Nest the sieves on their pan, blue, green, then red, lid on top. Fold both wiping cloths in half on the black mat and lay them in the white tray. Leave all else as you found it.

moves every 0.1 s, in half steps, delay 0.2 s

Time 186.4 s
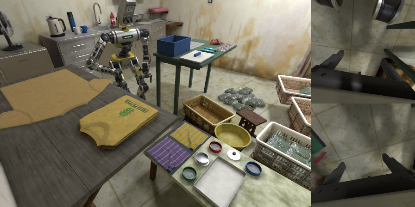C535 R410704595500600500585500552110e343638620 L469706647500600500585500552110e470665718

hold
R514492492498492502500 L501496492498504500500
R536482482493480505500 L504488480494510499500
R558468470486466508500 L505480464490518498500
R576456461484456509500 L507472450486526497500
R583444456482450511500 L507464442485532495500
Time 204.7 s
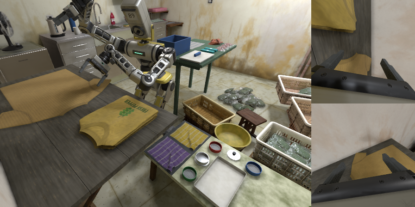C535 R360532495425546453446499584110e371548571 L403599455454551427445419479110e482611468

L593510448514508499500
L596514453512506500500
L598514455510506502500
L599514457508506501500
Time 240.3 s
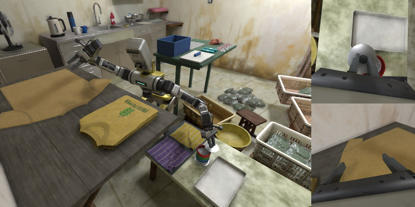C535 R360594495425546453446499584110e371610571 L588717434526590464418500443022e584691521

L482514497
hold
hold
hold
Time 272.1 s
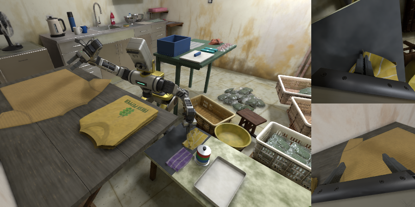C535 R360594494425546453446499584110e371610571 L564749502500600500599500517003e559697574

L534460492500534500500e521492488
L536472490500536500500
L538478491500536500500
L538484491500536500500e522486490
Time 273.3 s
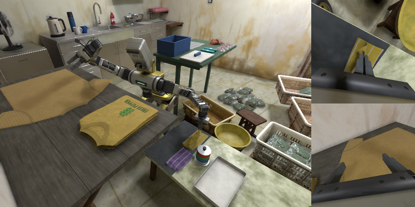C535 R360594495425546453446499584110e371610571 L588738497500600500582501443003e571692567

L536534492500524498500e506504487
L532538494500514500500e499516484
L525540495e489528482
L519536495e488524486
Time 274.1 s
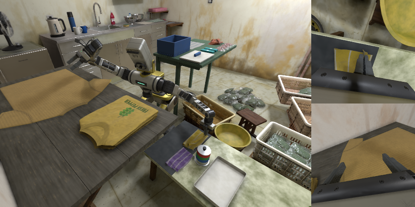C535 R360594494425546453446499584110e371610571 L599750494500600500568500427003e571697560

L500500500500500500513
hold
hold
hold
L502500498500500500517
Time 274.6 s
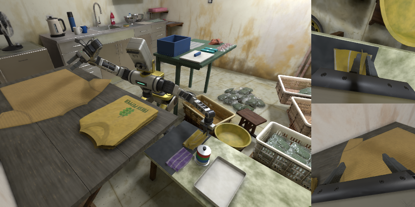C535 R360594495425546453446499584110e371610571 L599750494500600500568500427016e571697560

L515500483
L528498469500500500504
L531482467
L522462471
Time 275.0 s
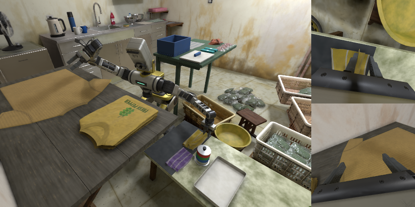C535 R360594495425546453446499584110e371610571 L601750491500600500568500427037e572697559

L492448478496500497500
L459446482491500496490
L427464478485500495500
L405486472481500494490
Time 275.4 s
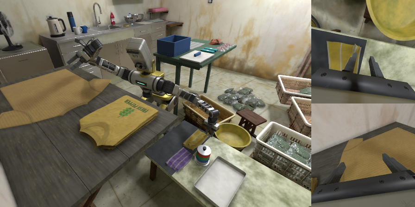C535 R360594495425546453446499584110e371610571 L602742486501600498568498427037e577695553

L396496469479500494500
L396498469479502494491e455538512
L396500469478502496500
L400504469480500496500
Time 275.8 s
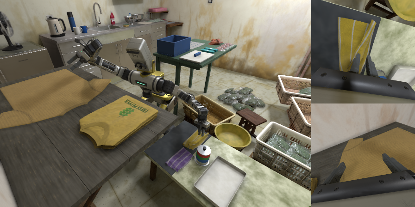C535 R360594495425546453446499584110e371610571 L585738481505599486568486428018e570700558

L423512476485500495500
L450520485488500498500
L475520493
L492514497498502500503
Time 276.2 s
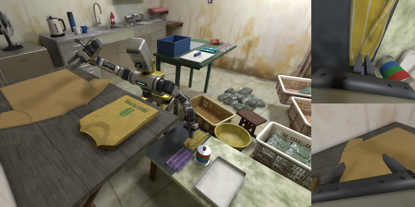C535 R360594495425546453446499584110e371610571 L563740474509595470566472430008e561707559

L500508500500502500503
L500502502500500500496
L500500500
hold
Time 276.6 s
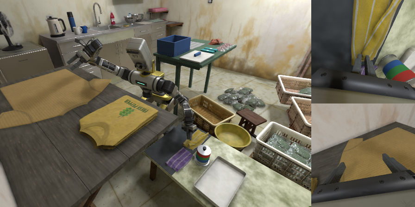C535 R360594495425546453446499584110e371610571 L561742474509595469566471431004e559708561

hold
hold
L505506507505500505500
L508514514512500512500
L509520518517500517500
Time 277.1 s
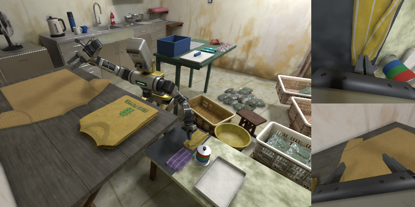C535 R360594495425546453446499584110e371610571 L561742474509595469566471431004e558708561

L509524518519500518500
L508526514514500513500
L505524505
L512516490502500502500
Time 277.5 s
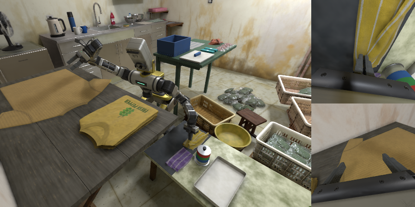C535 R360594495425546453446499584110e371610571 L563746477499598480568486428004e561708559

L520506477
L526500470
L526498470
L526498470
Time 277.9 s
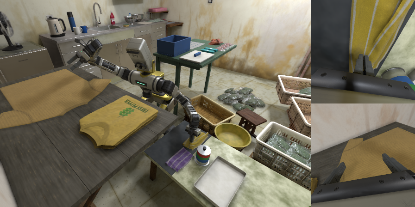C535 R360594495425546453446499584110e371610571 L567750474495598483569490428004e563708556

L526498470e510504469
L526498470
L524496472
L518480481
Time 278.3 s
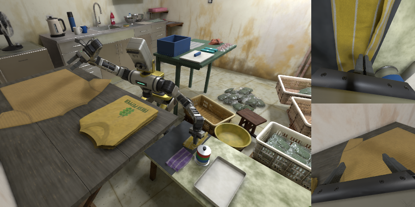C535 R360594495425546453446499584110e371610571 L572749469495598483569491428004e566708549

L510464488
L503456494
L500456498
L500472500
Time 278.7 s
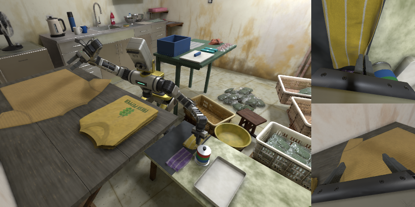C535 R360594495425546453446499584110e371610571 L576744464496598482569490428004e569707544

hold
hold
hold
L486500485502500498500
L467500468504500499500e517492464
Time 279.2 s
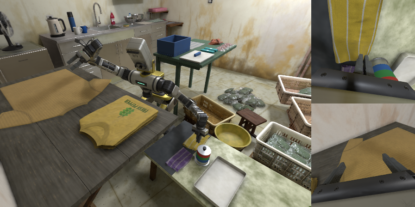C535 R360594495425546453446499584110e371610571 L575739464496598482569490428004e571706542

L450500450506500499500e525484442
L440500438509500498500e523486421
L433498433509500498500e523476407
L431498432511500498500e516474403
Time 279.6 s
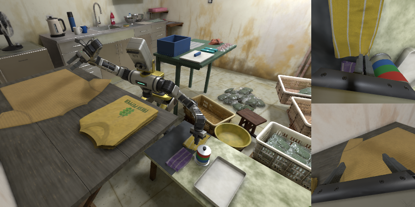C535 R360594495425546453446499584110e371610571 L569739458497599485569492428004e574704535

L431498432510500500500
L432500430508500499500
L433502433508500499500
L438506438508500499500
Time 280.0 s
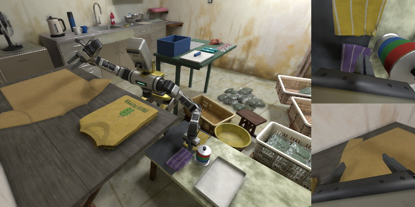C535 R360594495425546453446499584110e371610571 L554739443499600493569496427004e577700514

L455514455506500499500
L473520473
L486520487500500500500
L494514497
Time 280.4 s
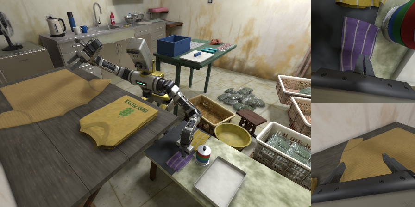C535 R360594495425546453446499584110e371610571 L542741430500600500569500427004e571697495

hold
hold
hold
L499516506
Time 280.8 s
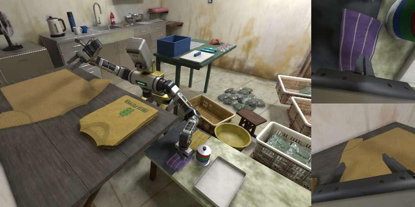C535 R360594495425546453446499584110e371610571 L540744429500600500569500427004e569698494

L498532510
L496536509
L497528506
L492518509
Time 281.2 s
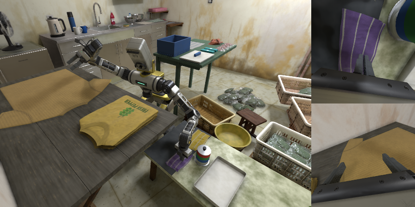C535 R360594495425546453446499584110e371610571 L540747430500600500569500427004e569699496

L485506514
L481500515
L481500517502500500500
L483500517
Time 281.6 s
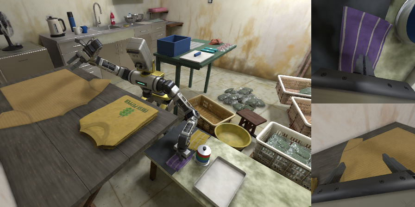C535 R360594495425546453446499584110e371610571 L538751432500600500569500427004e568701497

L483496515
L488480510
L493462505
L498454500e512480490
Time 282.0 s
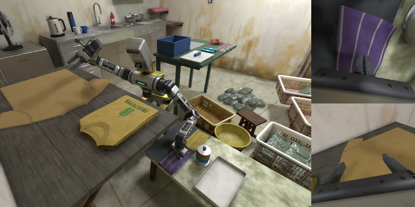C535 R360594495425546453446499584110e371610571 L534751435500600500569500427004e568702498

L500458500e519472487
L500474500e516478493
hold
hold
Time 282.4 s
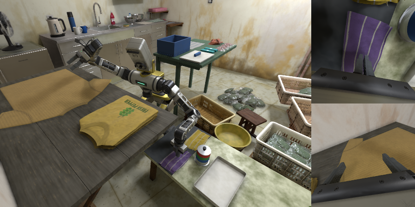C535 R360594495425546453446499584110e371610571 L533742436500600500569500427004e570698497

hold
L507512483
L512526468
L512536470
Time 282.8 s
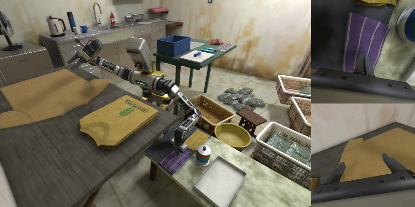C535 R360594495425546453446499584110e371610571 L533741436500600500569500427004e571697496

L508538481
L504534491
L500526498
L495514503
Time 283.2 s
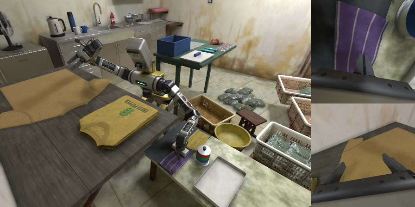C535 R360594495425546453446499584110e371610571 L536748430500600501569501427004e569698494

L493504507
L490502510
L490502512
L492502511
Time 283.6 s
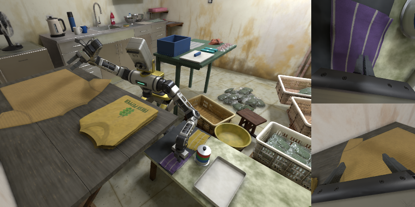C535 R360594495425546453446499584110e371610571 L535751430500600500569500427004e568699494

L492498509
L495480507
L498462502
L500454498
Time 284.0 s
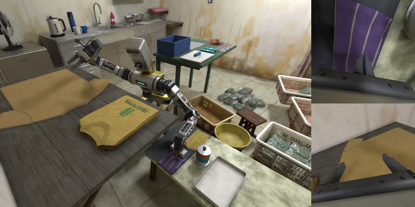C535 R360594495425546453446499584110e371610571 L533751433500600500569500427004e568699495

L500458498
L500474500
hold
L500498500
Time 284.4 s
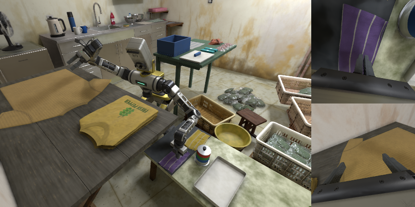C535 R360594495425546453446499584110e371610571 L533742433500600500569500427004e570697494

hold
hold
hold
L516500515498500502500
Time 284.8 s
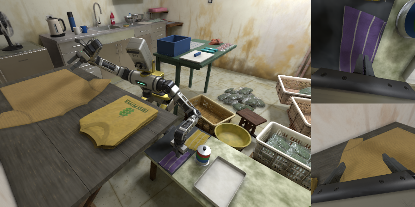C535 R360594495425546453446499584110e371610571 L533741433500600500569500427004e570697494

L535502531
L554502549498500502500
L566500559497500504500
L571500566497500504500
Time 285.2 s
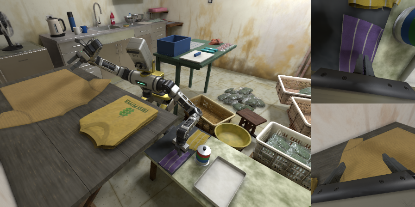C535 R360594494425546453446499584110e371610571 L538741437499600499569500427004e573696498

L571500566497500504500
L573500566497500504500
L573502566497500504500
L573502566498500502500
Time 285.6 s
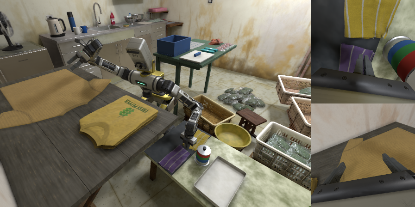C535 R360594495425546453446499584110e371610571 L553741451496600496569500427004e580697518

L572502564498500502500
L562508558498500502500
L550518546498500502500
L529532528
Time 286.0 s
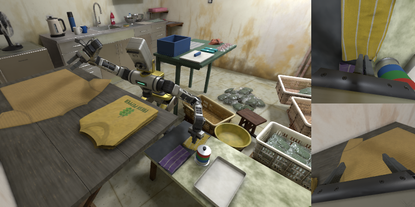C535 R360594495425546453446499584110e371610571 L567741464494600494569500427004e581696538

L510542510
L502538500
L500528500
L495514505
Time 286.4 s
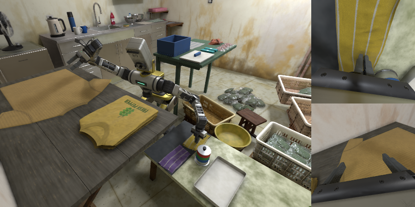C535 R360594495425546453446499584110e371610571 L574749471493600493569500427004e579696546

L490504508e492508511
L490502512
L490502510
L490502512
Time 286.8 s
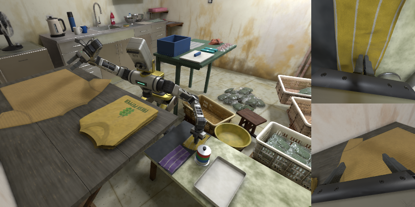C535 R360594495425546453446499584110e371610571 L574751471493600493569500427004e577697547

L490498512
L493480507
L498462502
L500454500
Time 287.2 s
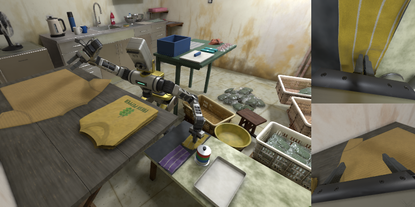C535 R360594495425546453446499584110e371610571 L571751474493600493569500427004e577697550

L500458500
L500476500
L500492498
hold
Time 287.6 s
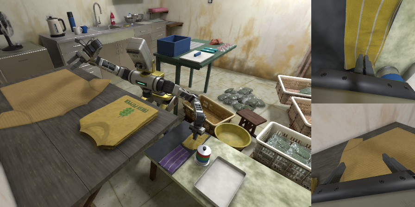C535 R360594495425546453446499584110e371610571 L571741474493600493569500427004e578695550

hold
L507496507496488501505
L517492515490474500511
L527492521484458499500
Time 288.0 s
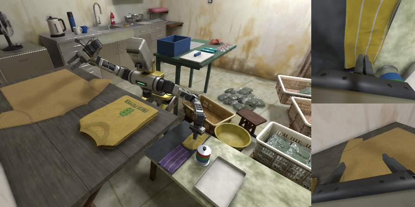C535 R360594494425546453446499584110e371610571 L571741474493599493569500428005e579695549

L530494524482448501507
L532496526480442500500
L534498527480442500507
L534498527480442500500
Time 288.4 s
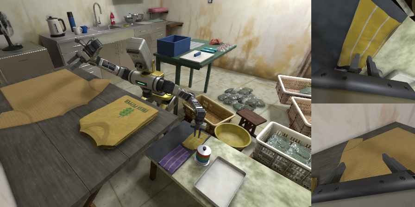C535 R360594495425546453446499584110e371610571 L576740478496598481586494450022e572697559

L533496529480442500507e443512544
L533496529480442498500e451498546
L535496529480442498508e461486546
L535498529480442500500e466484542
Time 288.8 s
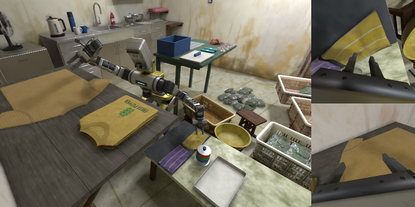C535 R360594495425546453446499584110e371610571 L584739485510593465599490500036e559701570

L535500529478442500507e465488536
L535500531478442500500e466486532
L533502531482446501500e471488525
L521502518488466500500e491484517
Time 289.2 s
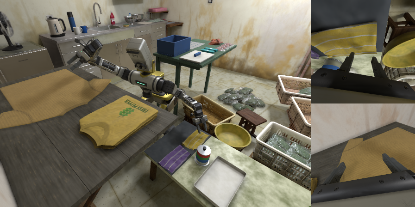C535 R360594495425546453446499584110e371610571 L591738490525588459592492538051e551698579

Le512476512
L500500500500498500503e523470510
L504506503498494502500e503492505
L509516508494486501500e476520498
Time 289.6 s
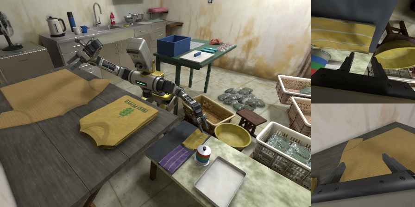C535 R360594495425546453446499584110e371610571 L596739495535584459579497562054e548694584

L507518507494484501500
L504514503496490499500
L502508500
hold
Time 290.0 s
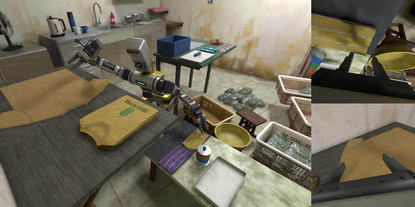C535 R360594495425546453446499584110e371610571 L597741496539583459573500569054e546696584

hold
L496516499500500500493e504494503
L496530499500500500489e509490504
L496532499e510492502
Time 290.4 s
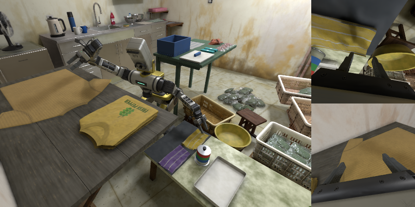C535 R360594495425546453446499584110e371610571 L597742496539583459572500569054e545697583

L496526497e506496501
L498522500
L500518500
hold
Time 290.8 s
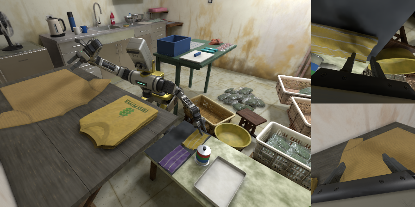C535 R360594495425546453446499584110e371610571 L596748495539583459572500569043e547695584

L500506502500500502492
L496506497
L495506495502500500484
L493506495
